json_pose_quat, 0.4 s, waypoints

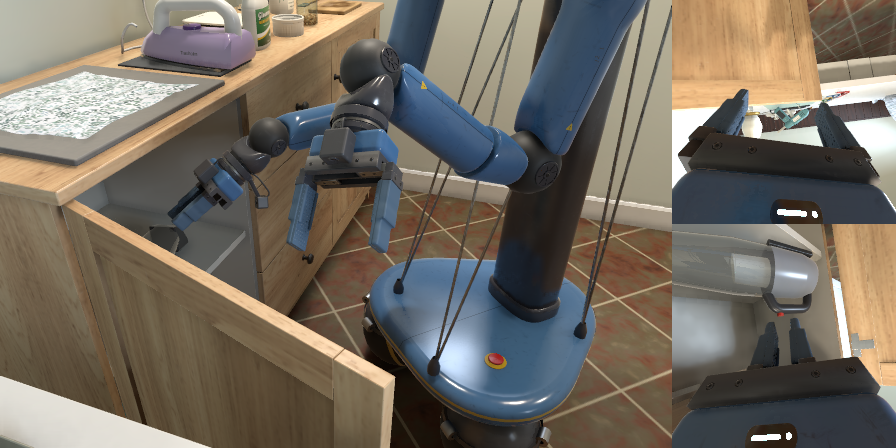R 667 -124 198, 84 5 -55, -6 100 0, 20. L 553 319 381, 49 61 -62, -60 76 26, 94. Camera 764 772 702, -36 -78 -52, -91 42 0
{"right": {"position": [0.667, -0.124, 0.198], "rotation": [0.476, -0.027, 0.879, 0.012], "gripper": 0.020}, "left": {"position": [0.553, 0.319, 0.381], "rotation": [0.353, -0.243, 0.868, 0.251], "gripper": 0.094}}

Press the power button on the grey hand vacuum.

{"right": {"position": [0.604, -0.121, 0.206], "rotation": [0.466, -0.077, 0.881, 0.040], "gripper": 0.087}, "left": {"rotation": [0.351, -0.241, 0.868, 0.254]}}
